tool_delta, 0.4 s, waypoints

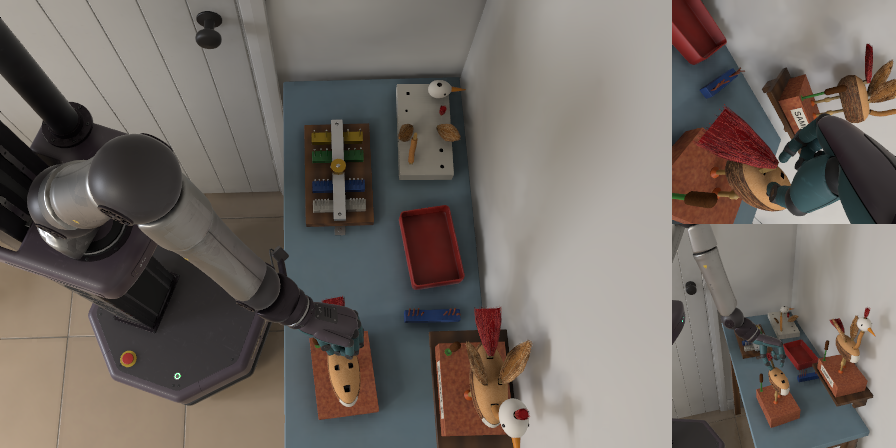R 9 1180 152, 12 87 -47, 99 -9 9, 15, tips 15 26 125, 15 67 126, 6 44 75, -10 40 66, -22 39 59. Base. Camera 2178, 0 95 31, 100 0 0

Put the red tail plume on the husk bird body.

R489499497497534497500t500500500i500500500m500500500r499500500l500500499
